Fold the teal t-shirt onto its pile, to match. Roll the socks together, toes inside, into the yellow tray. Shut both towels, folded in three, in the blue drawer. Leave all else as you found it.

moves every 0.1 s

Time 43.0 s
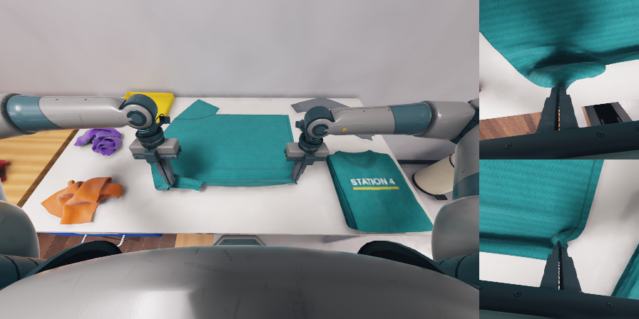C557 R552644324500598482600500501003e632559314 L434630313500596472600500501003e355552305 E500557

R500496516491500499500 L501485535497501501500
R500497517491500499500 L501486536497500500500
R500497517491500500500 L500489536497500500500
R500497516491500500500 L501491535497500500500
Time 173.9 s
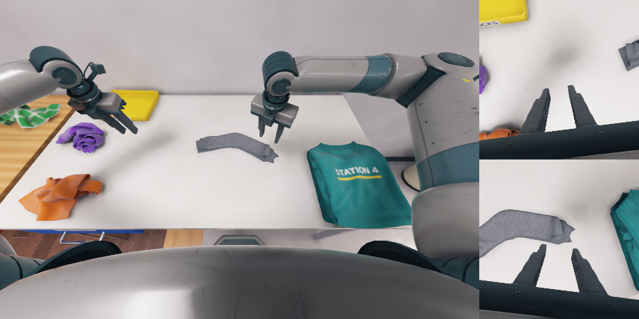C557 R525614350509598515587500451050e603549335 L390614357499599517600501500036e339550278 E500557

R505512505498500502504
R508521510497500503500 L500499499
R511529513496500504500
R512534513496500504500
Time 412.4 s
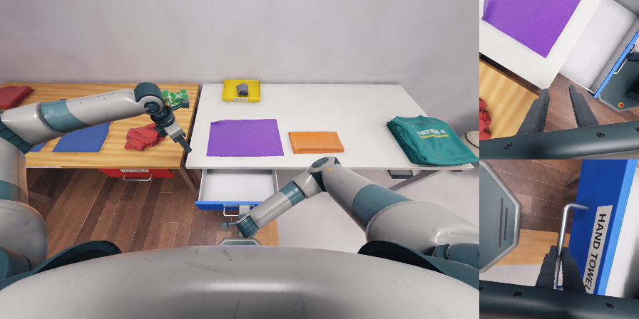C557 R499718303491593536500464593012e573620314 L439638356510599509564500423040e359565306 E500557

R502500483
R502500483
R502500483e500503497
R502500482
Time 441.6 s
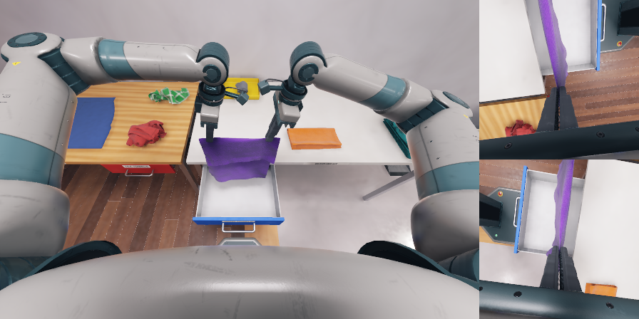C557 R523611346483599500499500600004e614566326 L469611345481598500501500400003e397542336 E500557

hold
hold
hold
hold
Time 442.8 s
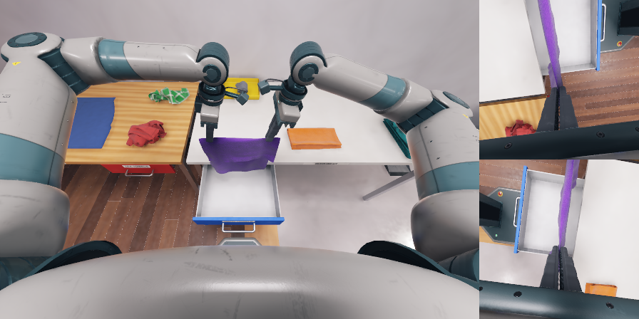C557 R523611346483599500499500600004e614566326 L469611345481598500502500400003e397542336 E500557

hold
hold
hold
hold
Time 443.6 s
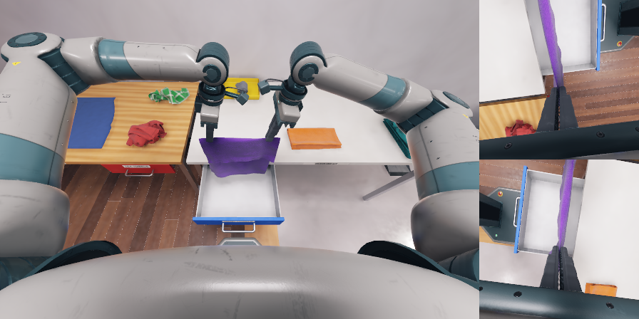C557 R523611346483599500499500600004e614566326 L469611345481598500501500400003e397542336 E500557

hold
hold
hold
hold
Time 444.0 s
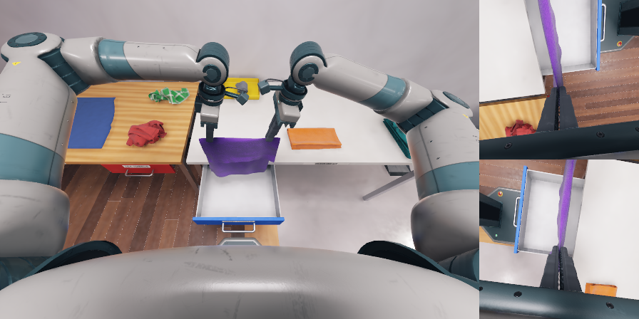C557 R523611346483599500499500600004e614566326 L469611345481598500501500400003e397542336 E500557

hold
hold
hold
hold
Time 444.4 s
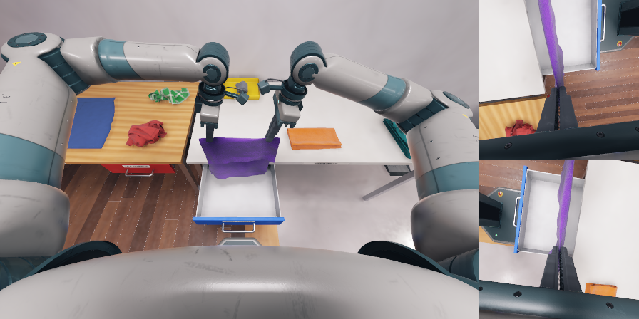C557 R523611346483599500499500600004e614566326 L469611345481598500501500400003e397542336 E500557

hold
hold
hold
hold
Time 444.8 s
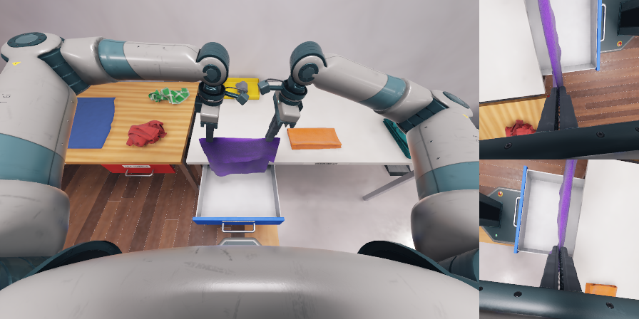C557 R523611346483599500499500600004e614566326 L469611345481598500502500400003e397542336 E500557

hold
hold
hold
hold
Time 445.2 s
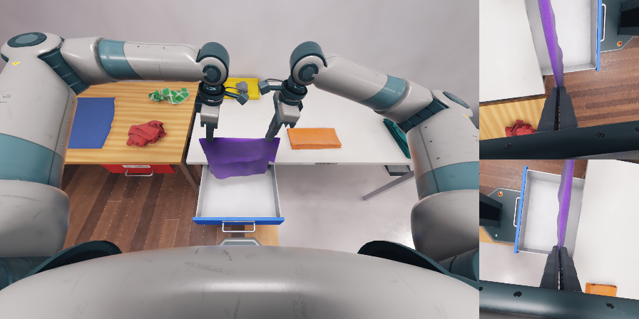C557 R523611346483599500499500600004e614566326 L469611345481598500501500400003e397542336 E500557

hold
hold
hold
hold
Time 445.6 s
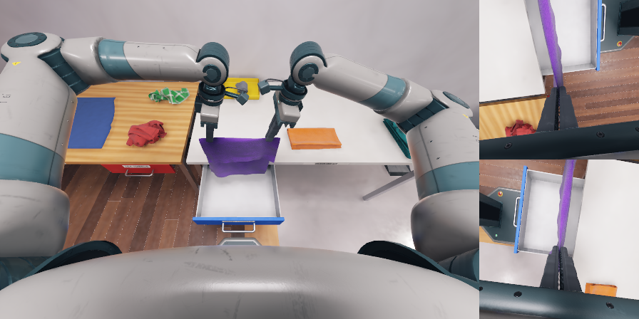C557 R523611346483599500499500600004e614566326 L469611345481598500501500400003e397542336 E500557

hold
hold
hold
hold
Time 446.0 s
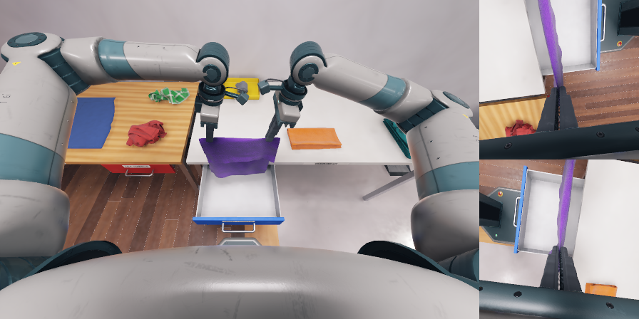C557 R523611346483599500499500600004e614566326 L469611345481598500501500400003e397542336 E500557

hold
hold
hold
hold
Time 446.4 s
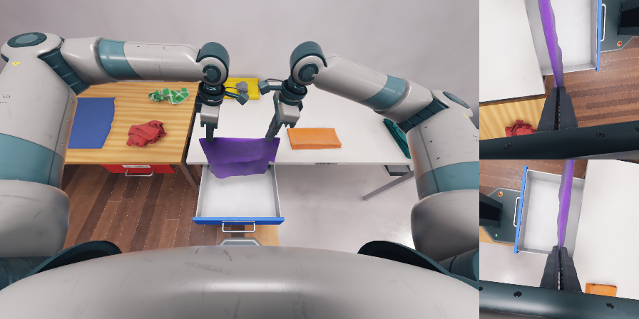C557 R523611346483599500499500600004e614566326 L469611345481598500501500400003e397542336 E500557

hold
hold
hold
hold
R499501494 L500501494
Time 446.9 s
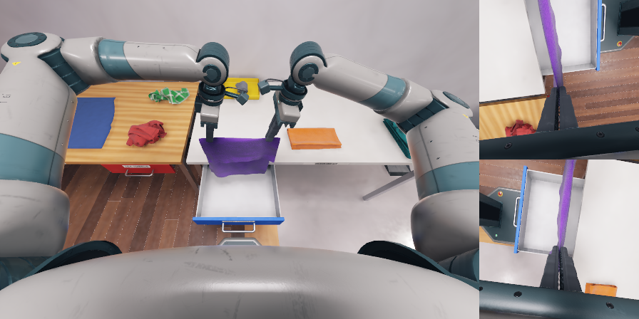C557 R523611346483599500499500600004e614566326 L469611345481598500502500400003e397542336 E500557

R499504488499499500500 L499504488499499500500
R499508480 L499508481
R499510475498499500500 L499510475498499500500
R499513472498499500500 L499513472
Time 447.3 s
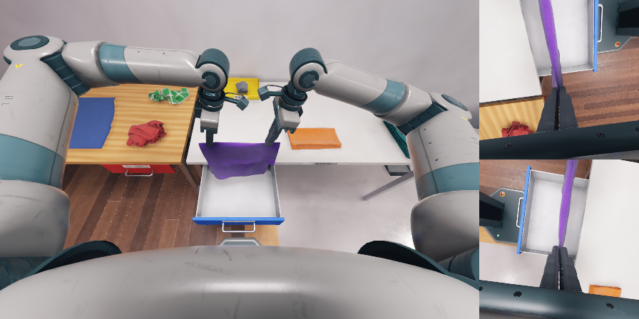C557 R523614342483598499499500600004e615568326 L469614341481598499502499400003e397543336 E500557

R499514471498499500500 L499514471498499500500
R499516471498499500500 L499515472498499500500
R499516472498499500500 L500516472497499500500
R499517473497499500500 L500517473
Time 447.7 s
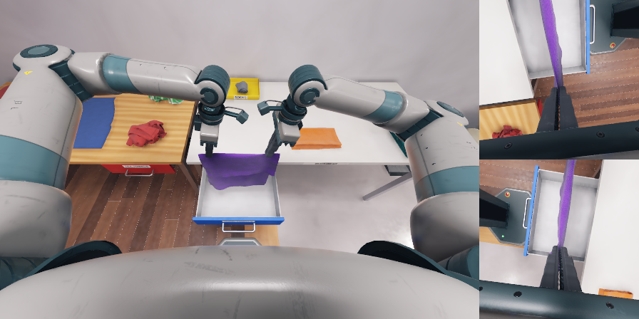C557 R523619333483598497498502600004e616572324 L469619332481598497502497400003e397547336 E500557

R499518474 L500518474497500500500
R499519475497499500500 L499519475
R499520475 L499519475497499500500
R499520476497499500500 L500520477
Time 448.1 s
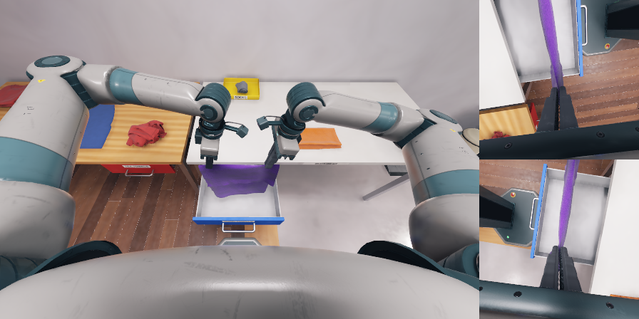C557 R522625325483598494498505600004e616576322 L469625324481598494502495400003e397553336 E500557

R499520477497499500500 L500520478497499500500
R500521479497499500500 L500521478497499500500
R500522480497499500500 L500522479497499500500
R500524481497499500500 L500524480497499500500
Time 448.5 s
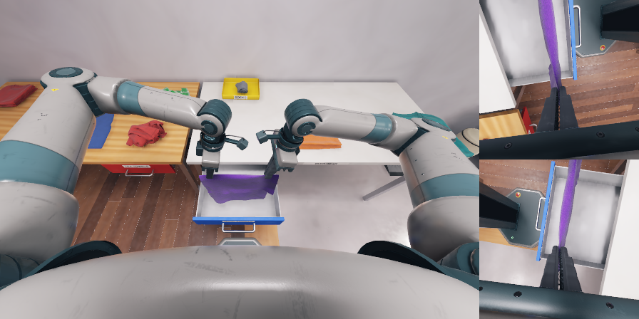C557 R522632318483598491497508600004e617582320 L469632317481598491503492400003e398559336 E500557

R499525481497499500500 L499525481497499500500
R499526481497499500500 L499526482497500499500
R500526483497499500500 L499526483497499499500
R500523486497500500500 L499523486497499500500
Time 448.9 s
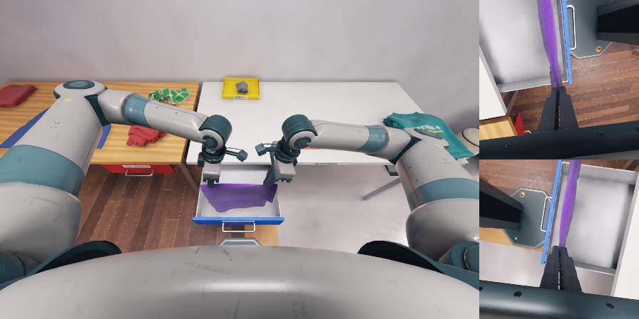C557 R522641312483598488496511599004e617588316 L469641312481598488504488401003e399566335 E500557

R500518489 L500518489
R500511493 L500511493
L500505496499500500500
hold
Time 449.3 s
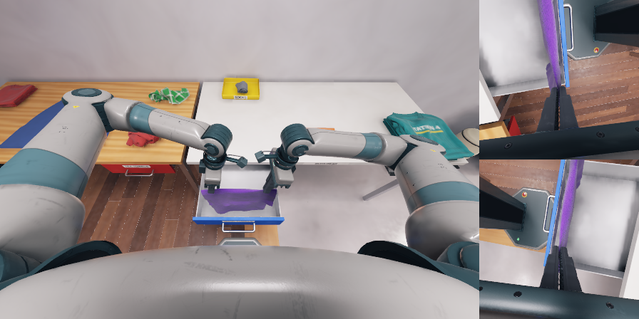C557 R522646310483598486497513599004e618591314 L469646309481597486504487401003e399570334 E500557

hold
hold
hold
hold
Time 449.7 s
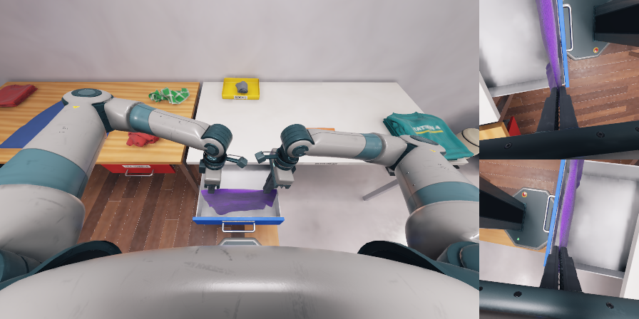C557 R523646310483598486497513599004e618591314 L469646309481597486504486401003e399570334 E500557

hold
hold
hold
hold
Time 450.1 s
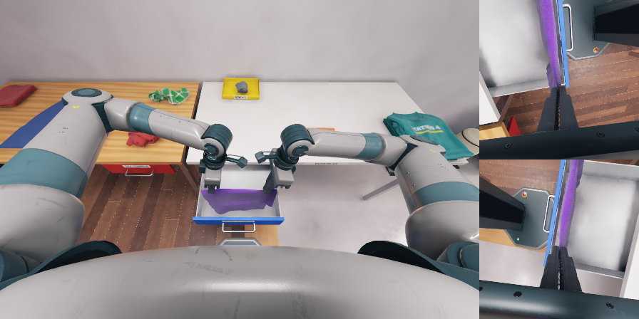C557 R523646310483598486497513599004e618591314 L469646309481597486504486401003e399570334 E500557

hold
hold
hold
hold
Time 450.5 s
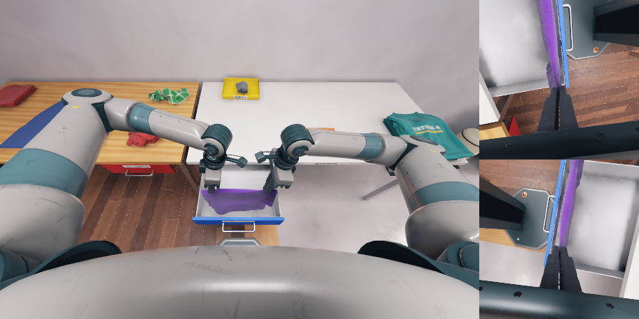C557 R523646310483598486497513599004e618591314 L469646309481597486504486401003e399570334 E500557

hold
hold
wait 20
R499504501 L500505500
R499510503 L500511503501500500500
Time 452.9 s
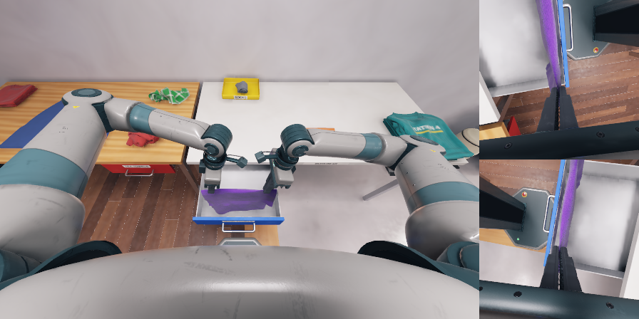C557 R523646310483598486497513599004e618591314 L469646309481597486504486401003e399570334 E500557

R499516508501499500500 L499518508502500500500
R500521512 L499521513
R500522517502500500500 L499522518503501499500e498507497
R499521522503501500500 L499521522503501499500e499504498
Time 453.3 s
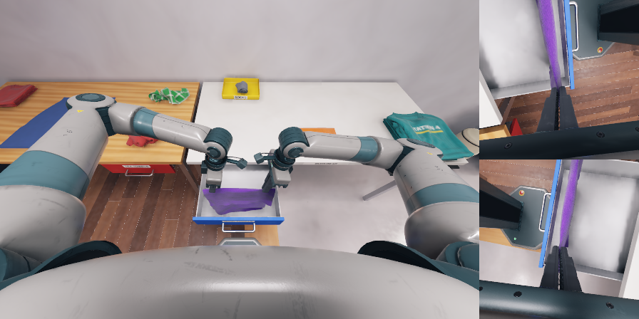C557 R522653314483598487496512599004e618593313 L469653313481597488504488401003e399573333 E500557

R499518526504501500500 L500519525504501500500
R499517528504500500500 L500518528504500500500
R500517529504500500500 L500517529504500500500
R500518529504500500500 L499517529504500500500
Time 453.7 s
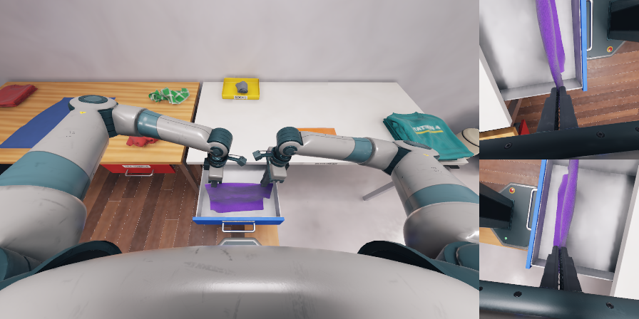C557 R522659323483598491497508600004e617595313 L469659322481598492503492400003e399574333 E500557

R500519527 L499518528
R500519525503500500500 L499519526503501500500
R500520525 L500520525
R499520524502500500500 L500521524503500499500
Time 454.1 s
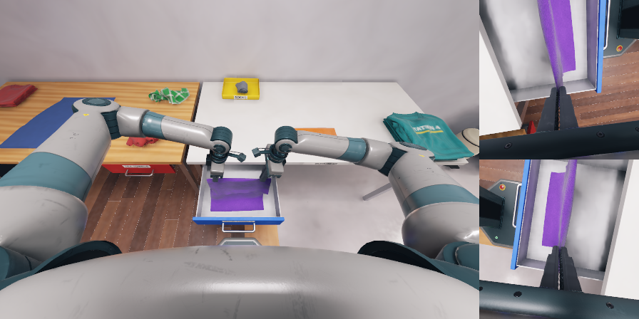C557 R522665332483598494497506600004e615596313 L468666331481598494502495400003e400576333 E500557

R499521524502501500500 L500522523
R500522523 L499522523
R500523523502500500500 L499522523502500500500
R500523522503500500500 L500523522502500500500
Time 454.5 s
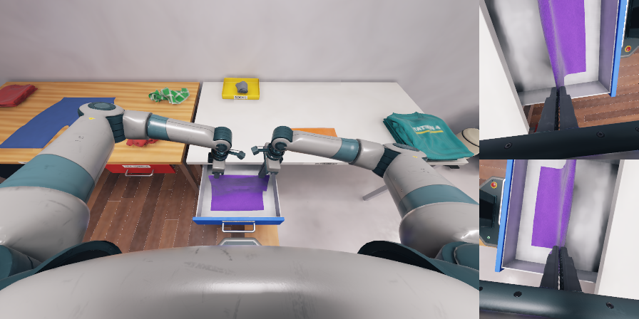C557 R522673340483598495498504600004e613599313 L468673339481598496502496400003e401579332 E500557

R499523522 L500524522
R500524521 L500524522503501500500
R500524521502500500500 L499524522
R500524520502500500500 L499524520
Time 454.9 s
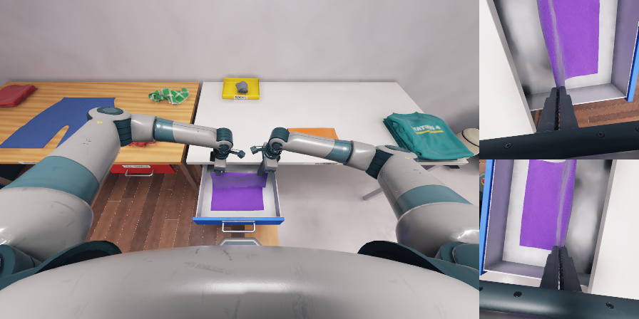C557 R522681347483598497498503600004e610601313 L468681347481598498501498400003e404583332 E500557

R499521517 L500521517502500500500
R500516513502500500500 L500517513
R500510508 L500510508e506502501
hold
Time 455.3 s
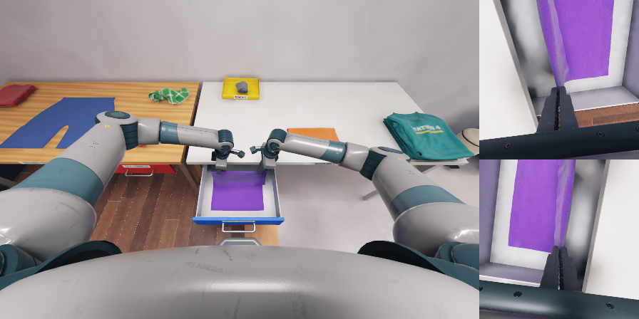C557 R522687352483598498498501600004e607603313 L468688351481598499501499400003e406586331 E500557

hold
R500499499501500500500 L499499499501500500500
hold
hold
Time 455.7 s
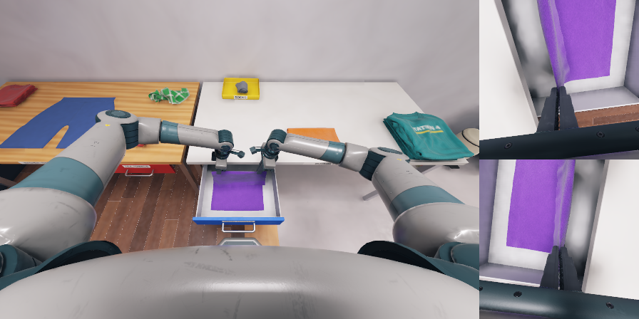C557 R522688352483598499498501600004e607604313 L468688352481598500501500400003e407585332 E500557

hold
hold
hold
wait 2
R499501496501500500500 L500501495501500500500
